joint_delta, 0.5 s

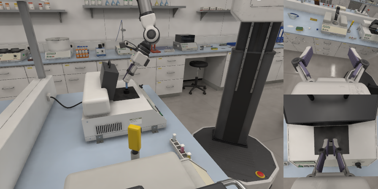R joints 114 53 112 24 45 153, 441 -569 175, 34 -43 -84, -79 -62 0, 10. L joints 131 45 101 68 -42 37, 607 338 400, 57 -71 -40, -74 -66 12, 96. Torso joints 760. Camera 1080 -227 425, -84 -35 -42, -38 92 -1

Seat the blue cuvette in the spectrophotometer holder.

R481490491486496524497
